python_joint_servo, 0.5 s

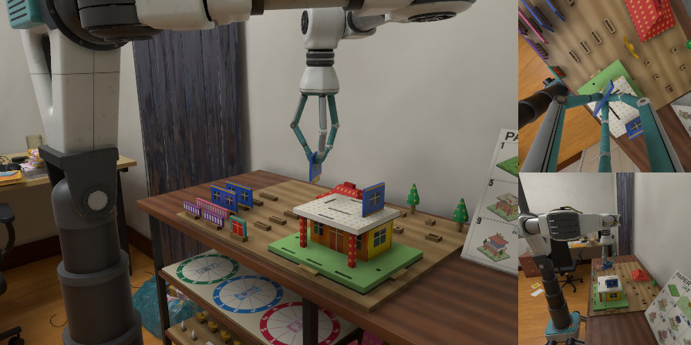R joints 92 44 -95 102 -88 85 -55, 481 -121 213, -1 3 -100, 39 -92 -3, 2, tips 0 -10 199, 5 4 199, -5 4 199. Torso joints 453. Base. Camera -213 -733 432, 63 74 -26, 75 -65 -4
arm.servo_j([1.611, 0.764, -1.665, 1.780, -1.542, 1.477, -0.957])
arm.gripper.move(0.002)
arm.move_thumb(0.000, -0.010, 0.199)
arm.move_index(0.005, 0.004, 0.199)
arm.move_middle(-0.005, 0.004, 0.199)
torso.move(0.453)
base.move(0.000, 0.000, 0.000)

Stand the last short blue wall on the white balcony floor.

arm.servo_j([1.572, 0.836, -1.675, 1.764, -1.576, 1.443, -0.647])
arm.gripper.move(0.000)
arm.move_thumb(0.000, -0.001, 0.196)
arm.move_index(-0.005, -0.003, 0.195)
arm.move_middle(0.005, -0.003, 0.195)
